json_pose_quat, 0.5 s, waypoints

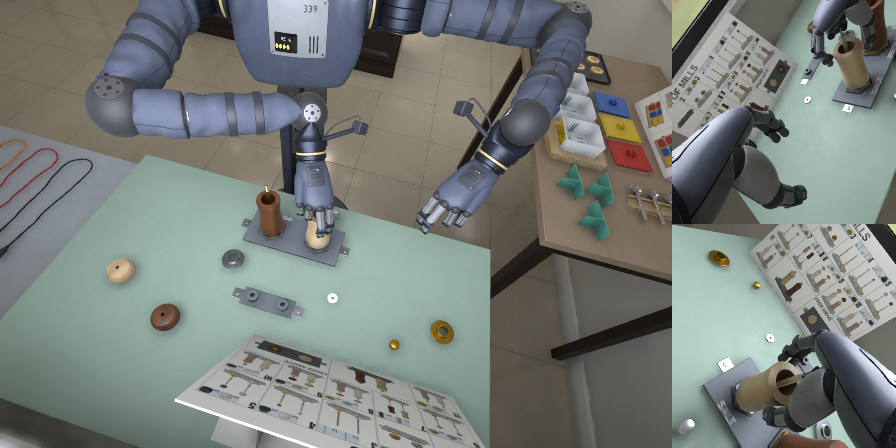R 439 63 125, 0 -1 -100, 98 18 0, 58, tips 15 10 124, 24 83 126, 6 83 125, -10 41 60, -22 40 55. L 472 299 192, 0 0 -100, -64 77 0, 66, tips 15 -6 124, 24 -87 125, 7 -87 126, -10 -40 66, -21 -39 60. Base. Camera 847 41 711, -55 8 -83, 1 100 9
{"right": {"position": [0.439, 0.063, 0.125], "rotation": [0.003, 0.639, 0.769, -0.003], "gripper": 0.058, "thumb": [0.015, 0.010, 0.124], "index": [0.024, 0.083, 0.126], "middle": [0.006, 0.083, 0.125], "ring": [-0.010, 0.041, 0.060], "little": [-0.022, 0.040, 0.055]}, "left": {"position": [0.472, 0.299, 0.192], "rotation": [0.000, -0.339, 0.941, 0.001], "gripper": 0.066, "thumb": [0.015, -0.006, 0.124], "index": [0.024, -0.087, 0.125], "middle": [0.007, -0.087, 0.126], "ring": [-0.010, -0.040, 0.066], "little": [-0.021, -0.039, 0.060]}, "base": [0.000, 0.000, 0.000]}

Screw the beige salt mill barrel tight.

{"right": {"position": [0.438, 0.062, 0.126], "rotation": [0.000, 0.221, 0.975, -0.002], "index": [0.024, 0.084, 0.126], "middle": [0.006, 0.082, 0.125], "ring": [-0.010, 0.040, 0.064], "little": [-0.022, 0.040, 0.058]}, "left": {"position": [0.472, 0.298, 0.193], "rotation": [0.000, -0.333, 0.943, -0.002], "thumb": [0.016, -0.006, 0.124], "little": [-0.021, -0.039, 0.059]}}
